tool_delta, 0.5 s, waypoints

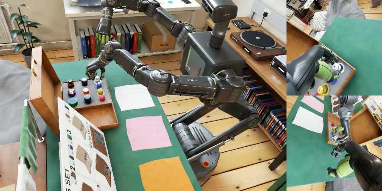R -149 715 1154, 1 100 -1, -15 -1 -99, 40, tips 15 19 124, 24 74 125, 6 75 125, -10 40 66, -22 39 59. L -185 798 953, 5 100 0, 99 -5 -13, 25, tips 15 -24 124, 24 -64 126, 5 -65 125, -10 -43 56, -22 -41 51. Base. Camera 1635, 5 69 72, 100 -8 0

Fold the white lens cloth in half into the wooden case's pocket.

R500500500500500500501t500500500i500500500m500500500r500500500l500500500 L500501499500500500515t500505500i499489500m500490500r500502508l500502507 B500500500
